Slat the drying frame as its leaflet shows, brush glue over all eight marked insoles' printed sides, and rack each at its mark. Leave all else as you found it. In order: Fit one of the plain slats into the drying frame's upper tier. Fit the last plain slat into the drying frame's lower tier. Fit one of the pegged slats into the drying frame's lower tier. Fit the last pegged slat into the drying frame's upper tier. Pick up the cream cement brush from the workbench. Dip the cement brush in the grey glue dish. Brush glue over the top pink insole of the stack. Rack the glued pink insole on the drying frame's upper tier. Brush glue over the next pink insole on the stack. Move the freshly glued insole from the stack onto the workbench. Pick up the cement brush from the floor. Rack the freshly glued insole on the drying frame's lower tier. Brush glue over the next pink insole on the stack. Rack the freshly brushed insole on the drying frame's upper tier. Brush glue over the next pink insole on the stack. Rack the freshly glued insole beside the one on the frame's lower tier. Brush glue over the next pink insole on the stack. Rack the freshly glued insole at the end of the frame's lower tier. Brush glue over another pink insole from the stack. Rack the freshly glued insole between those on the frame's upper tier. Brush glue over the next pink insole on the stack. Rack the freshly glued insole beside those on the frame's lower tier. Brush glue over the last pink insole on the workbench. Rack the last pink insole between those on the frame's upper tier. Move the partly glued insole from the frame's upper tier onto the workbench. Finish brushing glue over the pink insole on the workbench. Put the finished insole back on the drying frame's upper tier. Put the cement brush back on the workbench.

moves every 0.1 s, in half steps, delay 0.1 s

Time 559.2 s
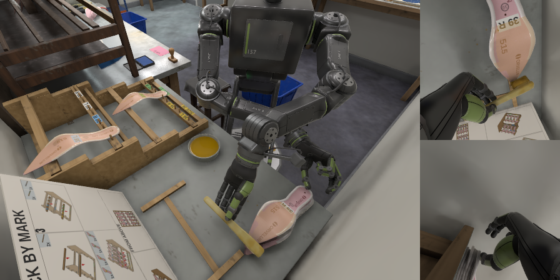C548 R576638324474527407595491471040t514519624i524574625m507574625r490540566l478539559e498611407 L510622299454527416490404474003t514461623i521444627m503442625r488444620l472435610e589587374

L526464512495470514500
L526470512494468516500i499509497
L526480512495466514500m499501501
L525486511495466514500t500488495
L525490511495468514500
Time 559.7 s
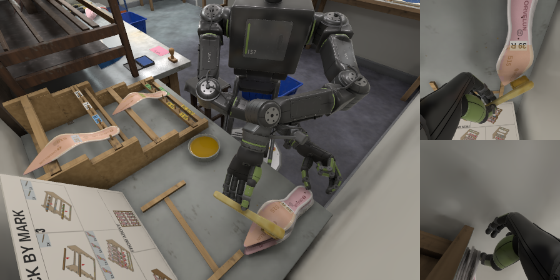C548 R576638324474527407595491471040t514519624i524574625m507574625r490540566l478539559e498611407 L518615302478518404511403479004t514461623i521443627m504441625r488444620l472435610e596587373

L525492511495468514500
Rt509499500 L525492511495466514500
L525492511495466514500e501494498
L523492510495466514500e504484498
L523490510495466514500e500476497
